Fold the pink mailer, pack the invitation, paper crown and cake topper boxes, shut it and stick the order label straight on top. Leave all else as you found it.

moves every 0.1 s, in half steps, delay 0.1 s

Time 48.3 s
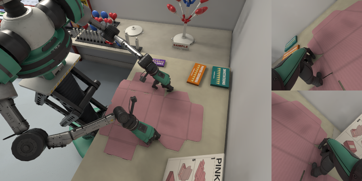C553 R489693324496600502593504465034t515513610i515582611m506543574r490540566l478539560e392630294 L515694392496600502406495535034t514487609i515420610m506457574r490460566l478461560e442637468

R490506506i501496499
hold
Lt502501501
R496500503500500500500i500496500 L498500499t501504505i499498504
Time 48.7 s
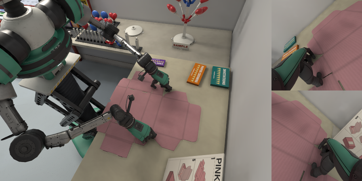C553 R487693324496600502593505463035t516512609i515581610m506543574r490540566l478539560e391630294 L514694393495600502407495536034t515487609i515420610m506457574r490460566l478461560e442637469

R491474511499500497500 L503472495500504500500t501509512i500491513
R485448523498498492500t501501500e491490483 L506446490500508500500t501513514i500484515
R463450546493498484500t499501500i500501500e474498485 L502452480500520500500t500515510i501484510
R437474568489498478500i500502500e457514494 L491476472500530500500t500515503i501488501
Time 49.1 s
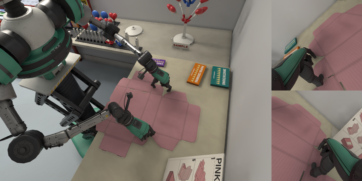C553 R486687327500600500593501464032t517513609i516577610m506543574r490540566l478539560e388629291 L515687391495600502408495540052t516498622i515406625m506457574r490460566l478461560e445635469

R422490582490498474500i500503500e449526506 L484494468498538499500t501510500i500491498
R421490584491498472500e450528511 L482498467498540499500t500507498i500494498
R421492584490498474500e455530518 L484500468498538499500
R420494586490496474500e458532525 L484500468498538499500
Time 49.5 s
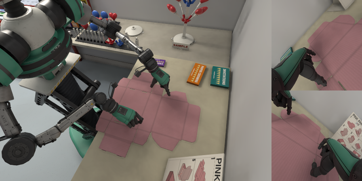C553 R471684343518598494592481466033t516513609i516580610m506543574r490540566l478539560e379635293 L512686385496600503422495562070t516511623i515395624m506457574r490460566l478461560e447634468

R420494586490496474500e462532531 L484498468498538499500
R417496582490498474500e464532535 L482500467500538500500
R415506574491498479500e465530533 L482500467498538499500
R413518561494498485500e463526530 L482500467498540499500
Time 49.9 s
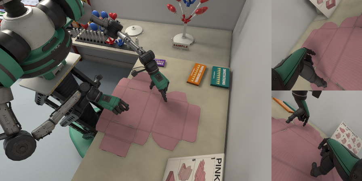C553 R455682359536593488587462470034t516513609i516581610m506543574r490540566l478539560e371641299 L509686378497600503441496581072t515513623i515395624m506457574r490460566l478461560e450632466

R417532545498500492500e462518522 L485498469498538499500
R427544532e467512518 L485498466500538500500
R451554518 L484500468500538500500
R475556507 L482500467498540499500
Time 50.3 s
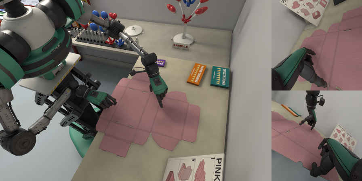C553 R440689367541590487585457470034t516513609i516581610m506543574r490540566l478539560e365644303 L505686371498600503465496594072t515513623i515395624m506457574r490460566l478461560e454631462

R492540502 L484500468498538499500
L484500468498538499500
R500502500 L484500468500538500500
L484500468500538500500
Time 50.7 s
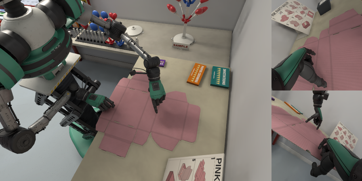C553 R438695368541590487585457471033t515514609i516581610m506543574r490540566l478539560e364644304 L502686365500600503492497600072t515513623i515395624m506457574r490460566l478461560e456630456

L484500468500538500500
L484500468498538499500
L484500468498540499500
L483500470500536500500
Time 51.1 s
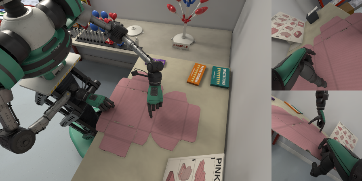C553 R438695368541590487585457471033t515514609i516581610m506543574r490540566l478539560e364644304 L499686358500600502519498598072t515513623i515395624m506457574r490460566l478461560e459629447

L488500480500524500500
L496498491
hold
hold
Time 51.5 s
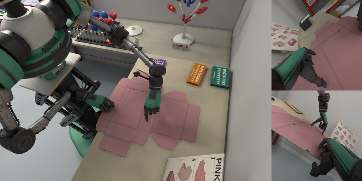C553 R438695368540590487586457470033t515514609i516581610m506543574r490540566l478539560e364644304 L497686355501600502533498595072t515513623i515395624m506457574r490460566l478461560e460628443

hold
hold
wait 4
R503498502 L495516502500502500500
R509498505500502500500 L490530501
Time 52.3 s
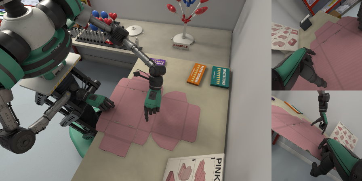C553 R438695368540590487586457471033t515514609i516581610m506543574r490540566l478539560e364644304 L497686355501600502532498595072t515513623i515395624m506457574r490460566l478461560e459628443

R518498501 L490534501
R524498495 L497524501
R526500490 L502514501
R526494490
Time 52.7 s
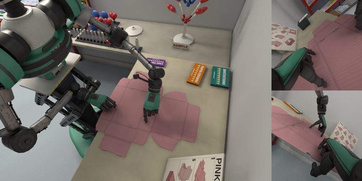C553 R442695368540590486585457470033t515514609i516581610m506543574r490540566l478539560e366645305 L496691355501600501533499594073t516513622i515394623m506457574r490460566l478461560e458629442

R520464493502500505500e515494490 Lt500499500
R512430495504500509500e513490485
R512414495503500511500e513490485 Lt499498501
R517414494503500511500e518492489 L499512502
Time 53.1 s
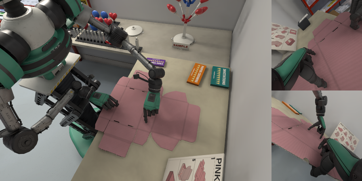C553 R445686367537592487587461469034t515513609i516581610m506543574r490540566l478539560e368643303 L496691355500600501533499594073t516513622i516394623m506457574r490460566l478461560e458629442

R525418491505500512500e525494493
R532420488505500512500e531494497 Lt499497500
R537424487505500512500e537496500 Li500501500
R543426485505500512500e544494504 Li500503500
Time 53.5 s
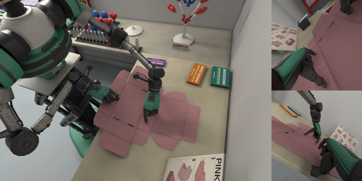C553 R450670365529595490590469468034t516513610i516581610m506543574r490540566l478539560e374642302 L496691355501600501533499594073t515513623i515394623m506457574r490460566l478461560e458629442

R549432482505500512500 Lt499496501i500504501
R547444483504500509500t499501499 Lt499495501i500506502
R509492496499500502500 Lt499494502i500508503
R466544511495500493500 Lt499493502i500510503
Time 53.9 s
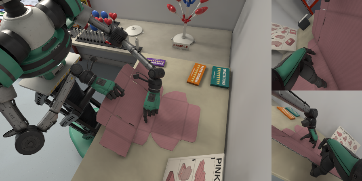C553 R458658362523597492591476468034t515513609i516581610m506543574r490540566l478539560e381641303 L496691355501600501533499594073t515513622i515394623m506457574r490460566l478461560e458629442

R444582519495500488500 Li500512503
R448590519496500486500t500501500e448506494 Li500513503
R460596514494500485500e460506498 Lt499495501i500513504
R469592510494500485500e469506503 Lt500496500
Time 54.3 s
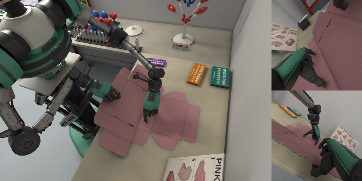C553 R448673365531595489589467469033t515514609i516581610m506543574r490540566l478539560e371643302 L495691354501600501533499594070t515511623i515396624m506457574r490460566l478461560e458629442

R483562506
R494524503t500499500
Lt500496501i501509502
hold
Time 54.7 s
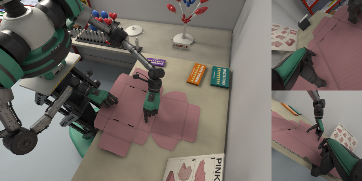C553 R445684366536592487587462469033t515514609i516581610m506543574r490540566l478539560e368643303 L495691354501600501533499594068t515510622i515399625m506457574r490460566l478461560e458630442

R503500499 Li501507501
Li500504501
Li500503501
R504500500 Lt500497500i500502500
Lt501498500i501501500
R504500500 Li500501500
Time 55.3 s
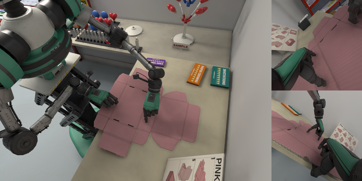C553 R445684366536593487587462469034t515513609i516581610m506543574r490540566l478539560e369643303 L495691354501600501533499594067t515510623i515399625m506457574r490460566l478461560e458630442

hold
Li500499500
hold
Li500499500
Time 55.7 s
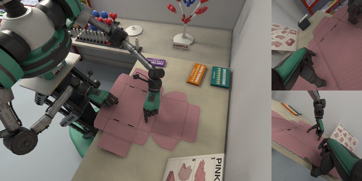C553 R445684366536593487587462469034t515513609i516581610m506543574r490540566l478539560e369643303 L495691354501600501533499594068t515509623i515397625m506457574r490460566l478461560e458629442

Li500499500
Lt501499501
Li500499500
hold
Lt502499500
Li500498499
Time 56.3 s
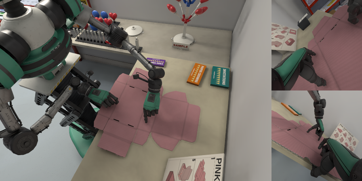C553 R445684366536593487587462469034t515513609i516581610m506543574r490540566l478539560e369643303 L496691355501600501533498594067t515509623i515396624m506457574r490460566l478461560e458629442

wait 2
Li500497499
hold
Li500496499
Lt502499501
hold
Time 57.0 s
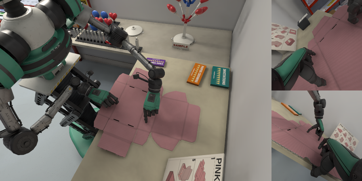C553 R445684366536593487587462469034t515513609i516581610m506543574r490540566l478539560e369643303 L496691355501600502533498594068t515508623i515395624m506457574r490460566l478461560e458629442

hold
Lt502500500
hold
hold
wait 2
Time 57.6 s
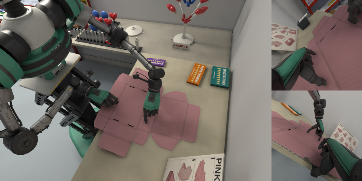C553 R445684366536593487587462469034t515513609i516581610m506543574r490540566l478539560e369643303 L496691355501600502533498594068t516508623i515394623m506457574r490460566l478461560e458629442

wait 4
Li500500499
hold
Li500501500
R497498501t500498505i499503505 Lt500492502i499511503
R478492506496492500500t500494511i499508513 Lt500487502i500517504m500500499r500500499l501500499
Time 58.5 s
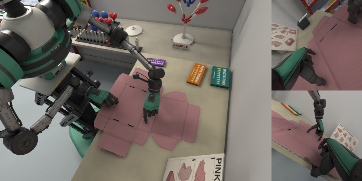C553 R445683366536593487587462469035t515513610i515581611m506543574r490540566l478539560e369643303 L496691354501600502533498594069t515509623i515394623m506457574r490460566l478461560e458629442

R463482509490484501500t500489514i500510514 Lt500480503i500523504m500500497r500500497l501500497
R469466503485476503500t498484510i501515509 Lt500473502i501530503
R488456498484470505500t500483504i501515502 L502506505m500500497r500500497l501500497
R500456496481466505500t501488500i500512499e514470459 L502476508m500500497r500500497l501500497
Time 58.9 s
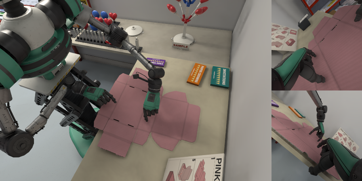C553 R439677367537592485591461486061t514495624i515600625m506543574r490540566l478539560e367640298 L495690354501600501533499594043t515492626i514412626m506457571r490460563l479461557e458629442

R508462498481464505500t501492499e519470462 L508446511502498501500t501493500i501509501m500500497
R512470502479466504500e522474469 L516438512501484503500t500515499i500486499m500500504r500499504l500500503
R514482508480466503500 L523456520502472505500t500519499i500481499r500499504l499499504
R514492508485474503500 L521478519503472506500
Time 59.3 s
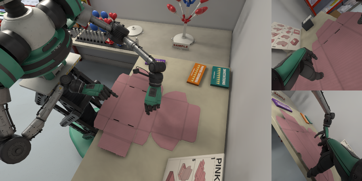C553 R442671367538590481592464514071t515488623i515604624m506543574r490540566l478539560e371635292 L498681357499600502524498597047t515495625i515410626m506457573r490460564l479461558e460627447

L514490512t500507499i500494499r500500502l500500502
R504500500499496502500
L500502500500500500500
R500498500
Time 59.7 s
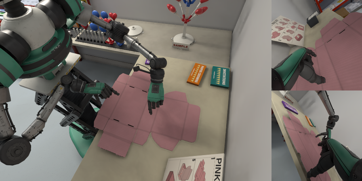C553 R443671368538590480592466521071t515488623i515604624m506543574r490540566l478539560e372634291 L500679359497600503517498598057t515502624i515404625m506457574r490460566l479461560e460627448

hold
hold
hold
R506502506495490502500 L509496508501490503500
R515504511487480502500 L521490516500478504500
